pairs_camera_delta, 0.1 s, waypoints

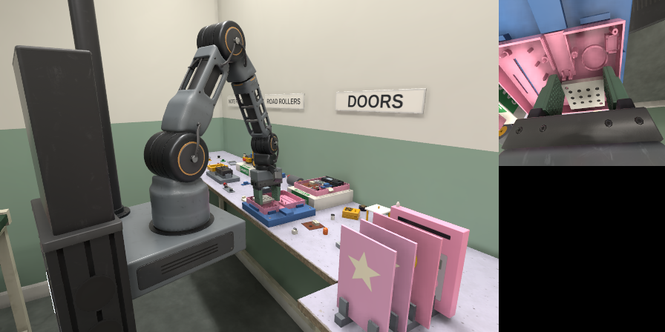R 61 111 965, 6 98 17, -88 13 -45, 57. Base. Camera 385, -2 -97 -23

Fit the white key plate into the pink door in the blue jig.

position x=+0 y=+7 z=+2 grip=-9 | base forward=+0 left=+0 turn_left=+0.0
